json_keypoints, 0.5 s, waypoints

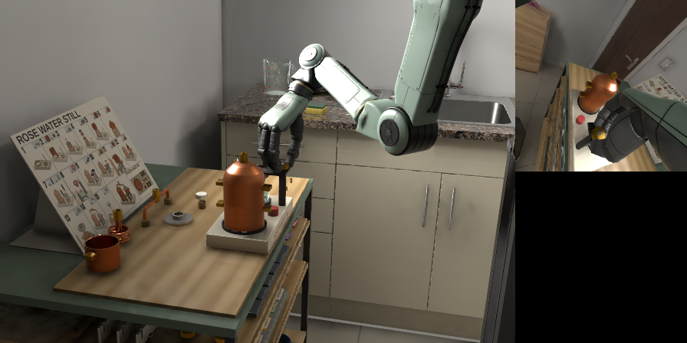R 433 -191 1017, 0 0 -100, 60 80 0, 24, tips 20 35 149, 31 78 150, 8 77 150, -13 48 79. Base. Camera 137 1228 1504, 23 -91 -33, -97 -25 1
{"arm": {"points": [432.8, -191.7, 1136.9, 419.8, -209.1, 1016.9, 446.0, -173.9, 1017.0], "thumb": [19.8, 34.6, 148.9], "index": [30.6, 78.1, 149.6], "middle": [8.2, 77.0, 150.0], "ring": [-13.5, 48.3, 79.1]}, "base": [0.0, 0.0, 0.000]}

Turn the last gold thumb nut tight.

{"arm": {"points": [433.7, -190.0, 1137.0, 420.1, -193.3, 1017.1, 445.6, -186.6, 1017.0], "thumb": [21.1, 48.9, 144.2], "index": [30.2, 72.9, 148.1], "middle": [8.3, 70.8, 146.9], "ring": [-13.5, 48.4, 73.1]}}
